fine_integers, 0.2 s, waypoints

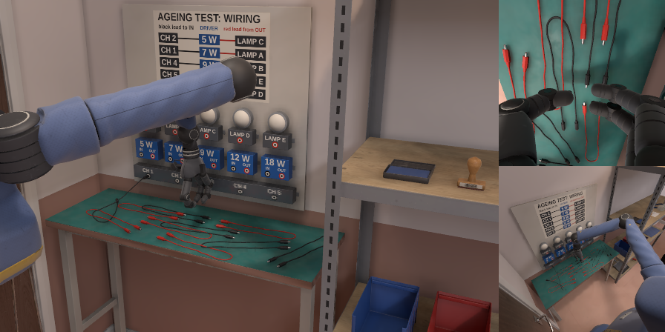R 804 -237 80, 1 -8 -100, 100 -2 1, 24, tips 0 -24 159, 15 23 160, -15 23 160. Base. Camera -707 -1167 817, 86 41 -32, 43 -90 0
80437,-23700,8035,22027,21482,-801,2444,0,-2424,15871,1517,2285,16000,-1517,2254,15993,0,0,0

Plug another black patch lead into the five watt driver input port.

80592,-23078,6195,22161,21434,-913,2055,0,-2324,15771,1517,2185,15900,-1517,2154,15893,-2,8,0
